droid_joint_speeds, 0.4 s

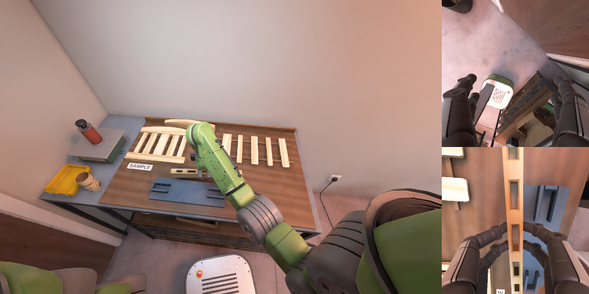R joints -26 -7 69 47 124 142 -19, 484 -3 101, 1 -1 -100, -98 18 -1, 17, tips 18 -16 146, 18 17 146, -18 17 146, -18 -16 146. L joints 97 -5 81 38 116 152 -138, 26 646 160, 0 0 -100, 92 39 -1, 126, tips 18 74 147, 18 -74 147, -18 -74 147, -18 74 147. Torso joints 787. Base. Camera 107 -9 748, 62 -10 -78, -15 -99 0

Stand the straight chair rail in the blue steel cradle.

[-0.39, 0.13, -0.11, 0.05, -0.09, 0.13, 0.45, 0.98, 0.000, 0.000, 0.000, 0.000, 0.000, 0.000, 0.000, 0.000, 0.000, 0.000, 0.000, 0.000, 0.00, -0.01, 0.01, 0.00, 0.00, 0.00, 0.00, 0.00, 0.000, 0.000, 0.000, 0.000, 0.000, 0.000, 0.000, 0.000, 0.000, 0.000, 0.000, 0.000, 0.000, 0.000, 0.000, 0.000]
